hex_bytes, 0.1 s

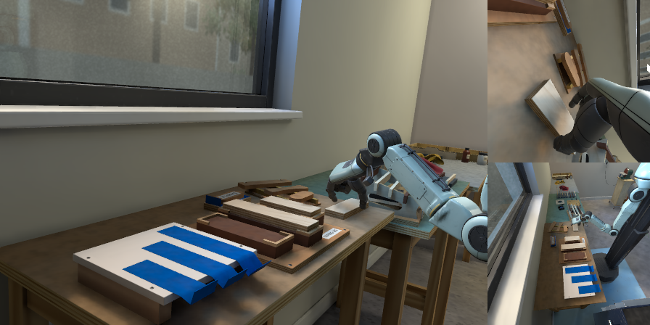R 353 319 1245, 33 85 42, -79 1 61, 49, tips 20 10 149, 19 103 150, 8 52 89, -13 48 79. Base. Camera 304, 1 18 98, 100 -8 0

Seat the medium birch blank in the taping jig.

81E80582680080080092D800800800800800800800800800800800800800800800
